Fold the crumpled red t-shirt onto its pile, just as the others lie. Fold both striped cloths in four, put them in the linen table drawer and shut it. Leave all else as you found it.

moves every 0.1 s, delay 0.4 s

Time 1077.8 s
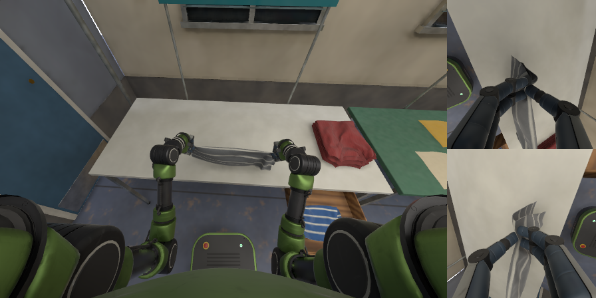C556 R564658351497590543515543411000t500487646i512501646m488502647e553660239 L458658360510590542530457585000t500514642i512502644m488502644e444660248 E500555

hold
hold
hold
hold
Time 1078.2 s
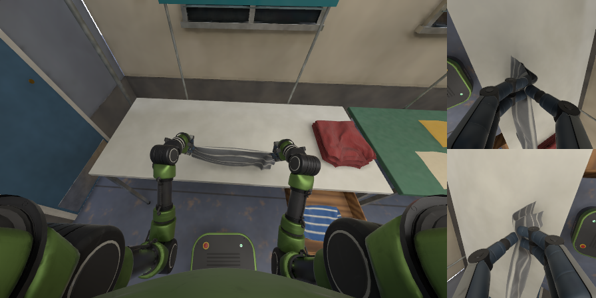C556 R564658351497590543515543411000t500487646i512501646m488502647e553660239 L458658360510590542530457585000t500514642i512502644m488502644e444660248 E500555

hold
hold
hold
hold
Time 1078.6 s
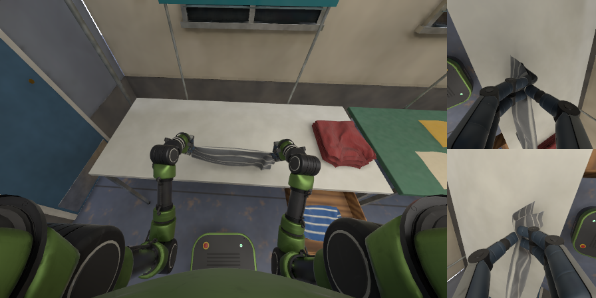C556 R564658351497590543515543411000t500487646i512501646m488502647e553660239 L458658360510590542530457585000t500514642i512502644m488502644e444660248 E500555

R500502499 L500502499499500500500
R500506499499500500500 L499506499
R501513499497500500500 L499513500497500500500
R501518501496500500500 L498518501496500500500
R502522505494500500500 L499522505494500501500
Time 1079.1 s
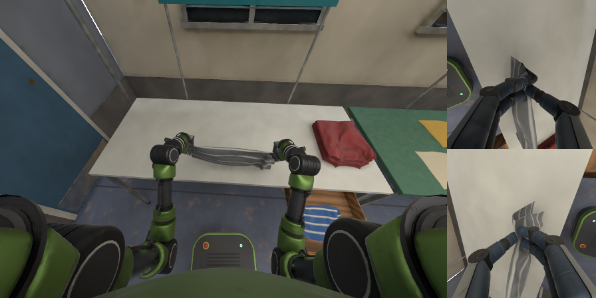C556 R564658351497590543515543411000t500487646i512501646m488502647e553660239 L458658360510590542530457585000t500514642i512502644m488502644e444660248 E500555

R503524510493500501500 L499524510493500501500
R503522516492500501500 L500522517492500501500
R503520522491500501500 L501520523491500501500
R503517527491500501500 L501517528491500501500
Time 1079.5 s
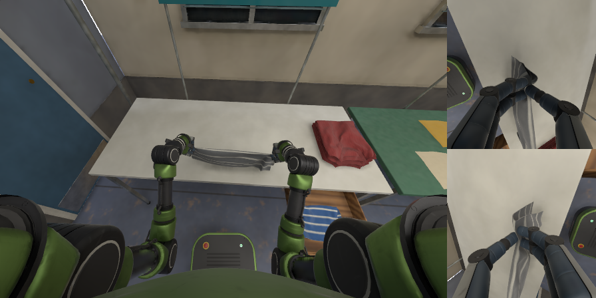C556 R564662351497592540514540409000t500487646i512501646m488502647e553660239 L458662360510592539530460587000t500514642i512502644m488502644e444660248 E500555

R503516530491500501500 L502516530491500501500
R503516531492500500500 L502516530492500500500
R503518530492500500500 L502517530492500500500
R503519529493500500500 L502519528493500500500
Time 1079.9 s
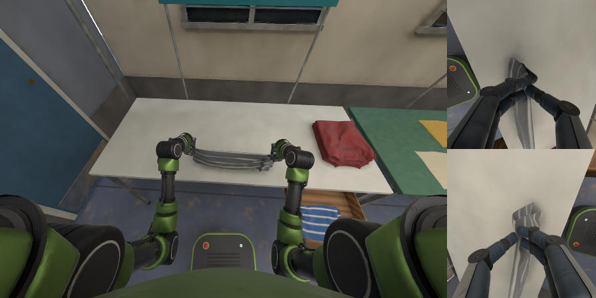C556 R565669356496595531514532406000t500487646i512501646m488502647e555660245 L458669366509595530530469590000t500514642i512502644m488502644e444659254 E500555

R503521528494500501500 L502521528494500501500
R503522527494500501500 L502522527494500501500
R503522527495500500500 L502522527495500501500
R502522527495500500500 L502522527495500500500
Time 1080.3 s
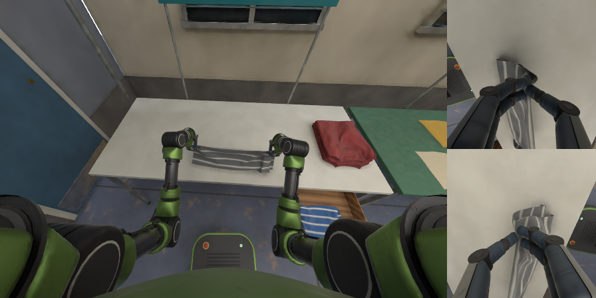C556 R566675366495597522514523404000t500487646i512501646m488502647e557659257 L458675375509597521531478592000t500514642i512502644m488502644e445657265 E500555

R502522527495500500500 L502522527496500500500
R502522527496500500500 L502522527496500500500
R502522526497500500500 L502522527497500501500
R502522526497500500500 L502522527497500501500
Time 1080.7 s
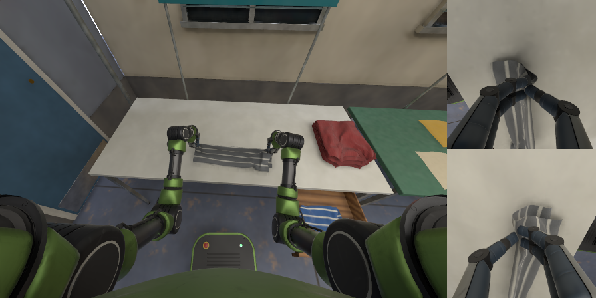C556 R567682375495599515514516402000t500487646i512501646m488502647e558657266 L459682384508599514531484594000t500514642i512502644m488502644e445654275 E500555

R502522527 L502522527
R503521528498500500500 L502521527498499500500
R502520528 L502520528
R502517526 L502517526
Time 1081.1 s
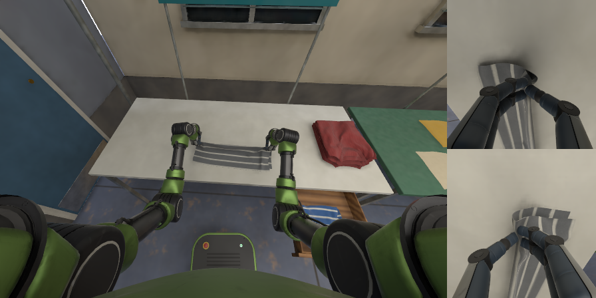C556 R568690383494599510514511402000t500487646i512501646m488502647e560654275 L460690392508599509531489594000t500514642i512502644m488502644e446650284 E500555

R502514524500500500500 L502514524500500500500
R502510518 L502510518
R501506513 L501506512
R501503507 L500503506
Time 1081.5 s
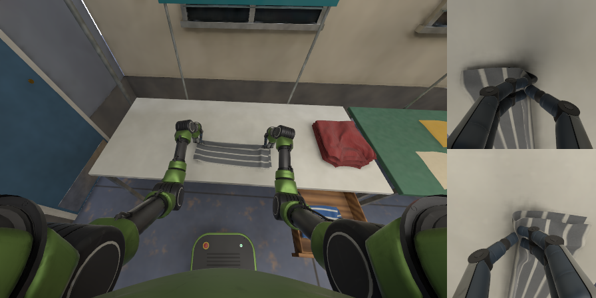C556 R568697392494600508514509401000t500487646i512502646m488502647e561650284 L461697401508600506530492595000t500514642i512502644m488502644e446645293 E500555

R500501503 L500501503
hold
hold
hold
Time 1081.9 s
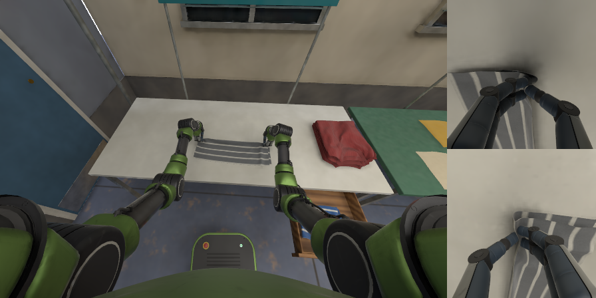C556 R569700398494600508514508401000t500487646i512502646m488502647e561646290 L461700407508600506531492595000t500514642i512502644m488502644e447640300 E500555

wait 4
R500500499 L500500499
R500501500501500500500 L500501500501500500500
R500503502502500500500 L500503502502500500500
R500505503 L500505503503500500500
R500506504503500500500 L500506504503500500500
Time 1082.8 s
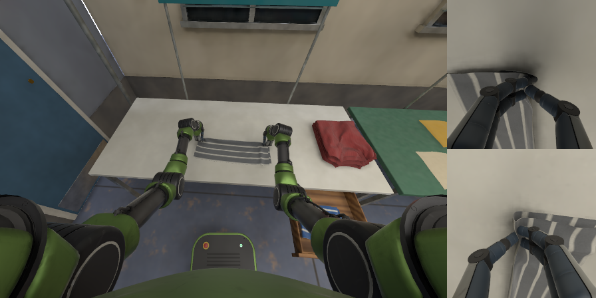C556 R569701399494600508514509401000t500487646i512502646m488502647e562646291 L461701408508600507531491595000t500514642i512502644m488502644e447639301 E500555

R500507504503500500500 L500506504503500500500
R500505503503500500500 L500505503503500500500
R500504502 L500504502
R500502501502500500500 L500502501502500500500
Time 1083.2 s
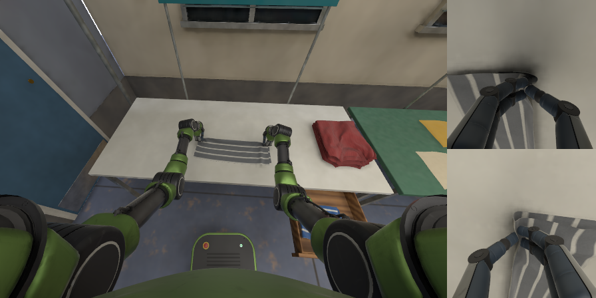C556 R569702400494599509514510402000t500487646i512502646m488502647e562646291 L462702409508599508531490595000t500514642i512502644m488502644e447639301 E500555

R500501500
hold
L500500499
hold
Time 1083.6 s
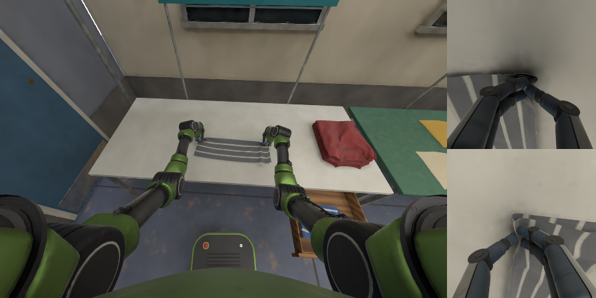C556 R569704401494599512514513402000t500487646i512502646m488502647e562646291 L462704410508599511531487594000t500514642i512502644m488502644e447639302 E500555

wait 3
R500500500t500530482i500480488m500477486 L500499500501500500500t500478489i500515491m500516490
R500499502502500499500t500513492i500498496m500496495 L500499502502500500500t500492497i500498498m500498498
R500499503t500492499i500519500m500518499 L500499503503500499500t500509502i500478502m500477502
R500499503503500499500t500484500i500524501m500523500 L500499503503500499500t500515503i500475502m500475502
R500498503503500500500t500481502i500525501m500525501 L500499503503500500500t500518503i500474502m500473502
R500498503504500500500t500489501i500514501m500514501 L500498503503500500500t500510502i500486501m500485501
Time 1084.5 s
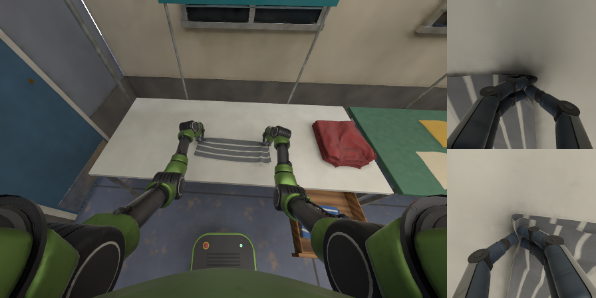C556 R569704401494599513514514402000t500487646i512502646m488502647e562646291 L462704411508599512531486594000t500514642i512502644m488502644e447639301 E500555

R500498503504500500500i500505500 L500498503503500500500t500503501m500493501
R500499503504500500500m500501500 L500498503503500500500m500499500
R500498504 L500499503503500500500
R500499503503500500500 L500499503504500499500
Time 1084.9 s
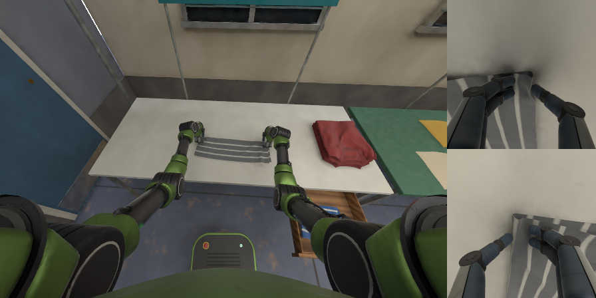C556 R569704402495599516514516402031t500474645i512523646m488522646e562646291 L462704412508599515530483594031t500526645i512478646m488478646e447639301 E500555

R500498503503500500500 L501499503504500499500
R500498503504500500500 L500498503
R500498503 L500498503503500500500
R500499503503500499500 L500498503503500500500
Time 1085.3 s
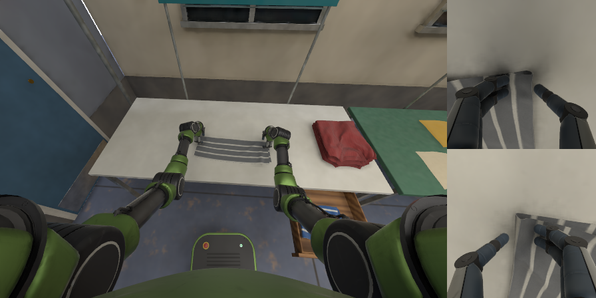C556 R569704404495598519514520403041t500471645i512528647m488528647e562646290 L462704413508598518530480593040t500529646i512472646m488472647e447639301 E500555

R500499502
hold
R500499500501500500500 L500499499501500500500
L500499499
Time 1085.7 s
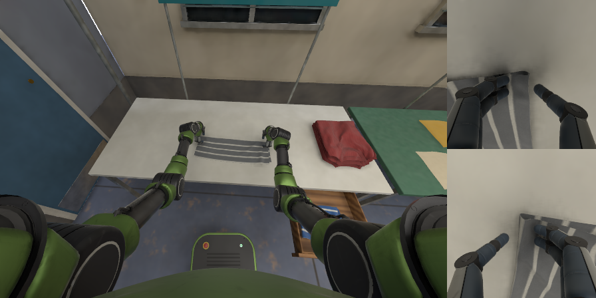C556 R569703405495597523514523404041t500471645i512528647m488528647e562646290 L462704415509597521530477592040t500529646i512472646m488472646e447639301 E500555

hold
hold
R500493498t500496500i500504500m500504500 L500493498t500504499i500496500m500496500
R499486497t500487500i500512500m500513500 L500486497t500510499i500490500m500490500
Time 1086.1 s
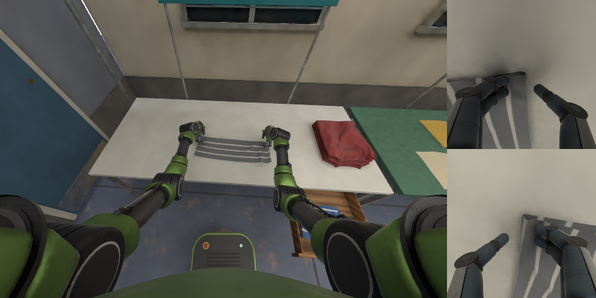C556 R569703406495597524514525404041t500471645i512528647m488528647e561646290 L462704415509597523530475592040t500529646i512472646m488472646e447640301 E500555

R498476495501499500500t500486500i500514500m500514500 L499477496t500509500
R495469493502496499500 L499469495500501500500
R491466489503492498500 L498467493499501500500
R486466486505488497500 L498468490498502501500
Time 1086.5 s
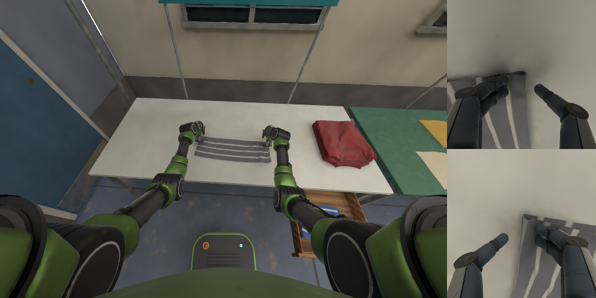C556 R569703406495597525514525404045t500468645i512530647m488530647e561646290 L462703415509597524530475592044t500531645i512470646m488470646e447640300 E500555

R481472482506484496500 L498475489498503501500
R477478480508480495500 L498481488498503502500
R474483478509478494500 L498487488497504502500
R473485477510477494500 L498489487497504502500
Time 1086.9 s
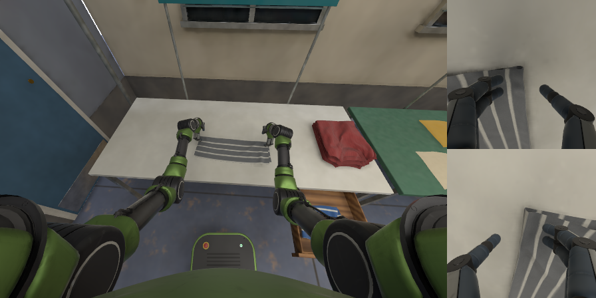C556 R568694404495596527519527406069t500456645i512542647m488542647e561648287 L462694414509597523531475592059t500539646i512463646m488463646e447641298 E500555

R472486477510476494500 L498490487497504501500
R473486477510476494500 L497490487497504501500
R473486477510476495500 L497490488497504501500
R473486477510476495500 L497491488497504502500
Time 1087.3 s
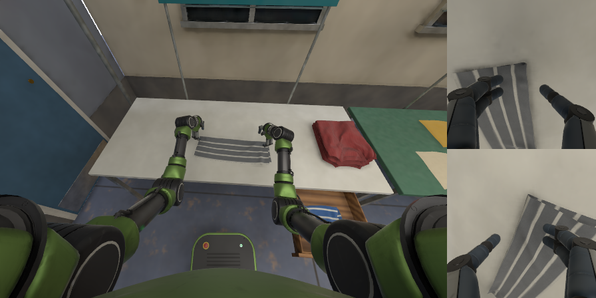C556 R561687398494594534540533415069t500456645i512543647m488542647e559652280 L461688411508598520535478591059t500539646i512462646m488463646e447643297 E500555

R473487477510476495500 L498491488497504502500
R473488477510476494500 L498491487497504502500
R473490477509476494500 L498491487497503502500
R473492477509476494500 L498491487497503502500
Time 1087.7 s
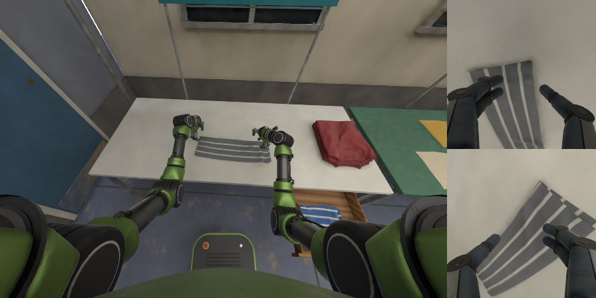C556 R552682392491590542563538432070t500456645i512543647m488542647e558655272 L461685407507598517539481590059t500539646i512462646m488463646e446643295 E500555

R473495476509476494500 L498492486497504502500
R473497476510476495500 L497493486497504501500
R473499476510476495500 L497493486497504501500
R473500476510476495500 L497494486496504501500
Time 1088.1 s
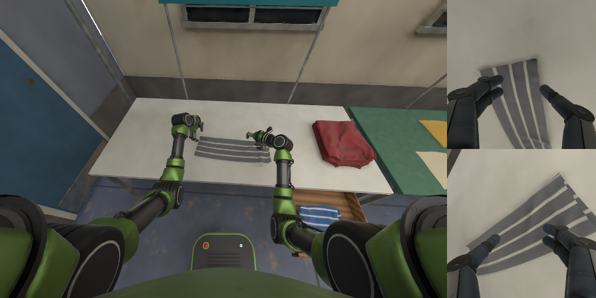C556 R543679385485586548580539455070t500456645i512543647m488542647e557657266 L460683403506599514543485589059t500539646i512462646m488463646e446644294 E500555

R473501476510476494500 L498493486496504502500
R473502476510476494500 L498494486497504502500
R473502477510476494500 L498493487497504502500
R473502476509476494500 L498494486497504502500
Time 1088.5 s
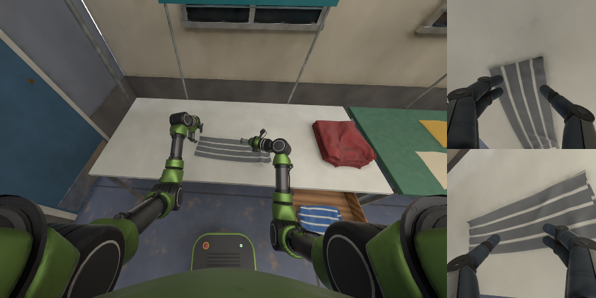C556 R535678378477582553591537482070t500456645i512543647m488542647e556658261 L459681399504599510547489588059t500539646i512462646m488463646e446645293 E500555

R473502476509476494500 L498494486497504502500
R474502477509476494500 L498494486497504501500
R474502477510476494500 L498495486497504501500
R473503477510476495500 L498495486497504501500
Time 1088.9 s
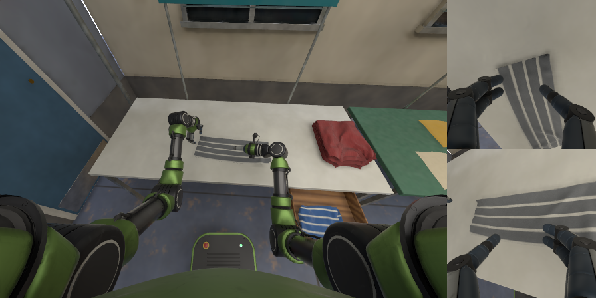C556 R526679371469578554595531510070t500456645i512543647m488542647e555658258 L458679395503600507551493586059t500539646i512462646m488463646e445646292 E500555

R473504476510476495500 L498495486497504502500
R473505476509476494500 L498495486497504502500
R474505476509476494500 L498495486497504502500
R474505477509476494500 L498496486497503502500
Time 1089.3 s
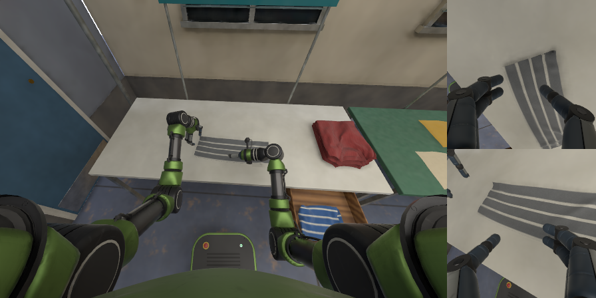C556 R517679363460575553590522537070t500456645i512543647m488542647e555659256 L458677391502600504555496584059t500539646i512462646m488463646e445646291 E500555

R476505479509478495500 L498496487497503502500
R478504481508480495500 L498497489497503501500
R483503485506485496500 L499498491
R488502489504489497500 L499498493
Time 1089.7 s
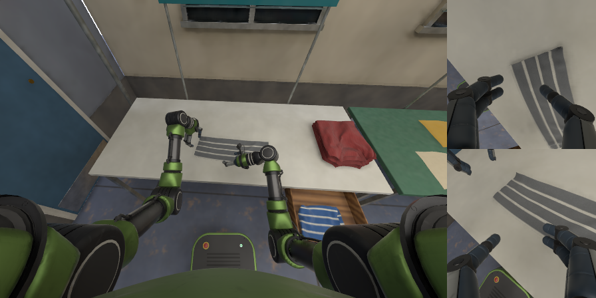C556 R509681356451572549579511561070t500456645i512543647m488542647e554659254 L457676386499600500558500581059t500539646i512462646m488463646e445647290 E500555

R493501494 L500498495499501501500
hold
L500499499
R500500498500499500500
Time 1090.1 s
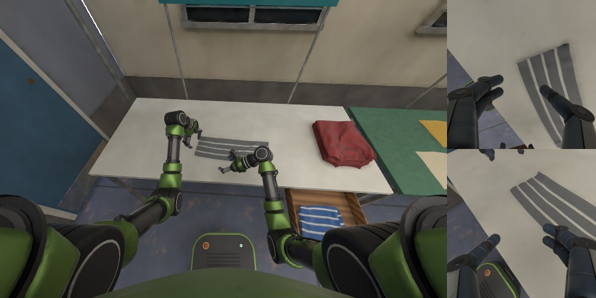C556 R502682351445571545565502576070t500456645i512543647m488542647e553659254 L457675383498600498561503579059t500539646i512462646m488463646e445648289 E500555

hold
R500499499
R500499499
B500504495
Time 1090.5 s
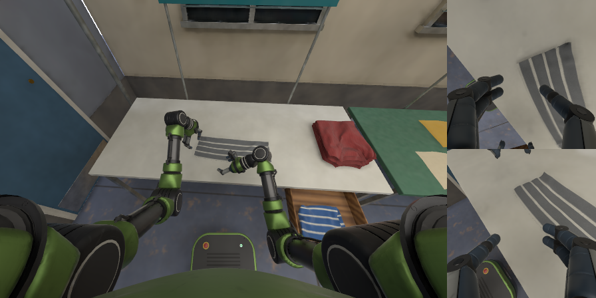C556 R501683350444571544562500579070t500456645i512543647m488542647e553659255 L456675383497600497561504579059t500539646i512462646m488463646e445648289 E500555

B501512486
B502521476
B503529467
L497500499500500499500 B504536458
B505543449
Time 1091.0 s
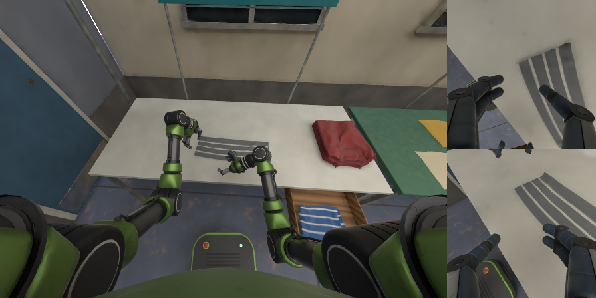C556 R501683350444571543561500579070t500456645i512543647m488542647e553659255 L456675383497600497561504579059t500539646i512462646m488463646e445648289 E500555

B506550441
B507555434
B508560429
B509564425
